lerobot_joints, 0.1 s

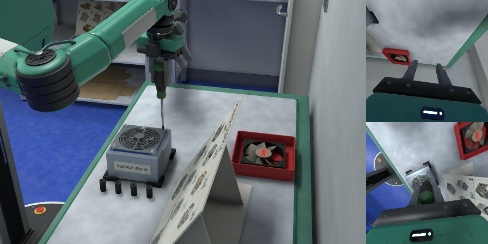R joints 91 29 -81 102 -87 99 -2, 556 -80 261, 1 0 -100, 97 -24 0, 29. L joints 93 51 -98 128 54 -75 79, 563 184 202, 57 -5 -82, 8 100 0, 50. Torso joints 680. Base. Camera 860 -1146 795, -19 84 -52, 98 22 0
{"right_j1.pos": 91.1, "right_j2.pos": 28.9, "right_j3.pos": -80.8, "right_j4.pos": 102.3, "right_j5.pos": -87.3, "right_j6.pos": 99.0, "right_j7.pos": -2.1, "right_grip.pos": 26, "left_j1.pos": 93.2, "left_j2.pos": 50.8, "left_j3.pos": -98.1, "left_j4.pos": 127.8, "left_j5.pos": 53.6, "left_j6.pos": -75.1, "left_j7.pos": 78.8, "left_grip.pos": 46, "t1.pos": 679.8, "forward.pos": 0.0, "left.pos": 0.0, "turn_left.pos": 0.0}

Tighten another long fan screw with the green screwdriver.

{"right_j1.pos": 91.4, "right_j2.pos": 28.9, "right_j3.pos": -81.6, "right_j4.pos": 102.2, "right_j5.pos": -87.3, "right_j6.pos": 98.4, "right_j7.pos": 14.3, "right_grip.pos": 0, "left_j1.pos": 93.1, "left_j2.pos": 50.7, "left_j3.pos": -98.2, "left_j4.pos": 127.7, "left_j5.pos": 53.6, "left_j6.pos": -75.1, "left_j7.pos": 78.8, "left_grip.pos": 46, "t1.pos": 680.4, "forward.pos": 0.0, "left.pos": 0.1, "turn_left.pos": 0.0}
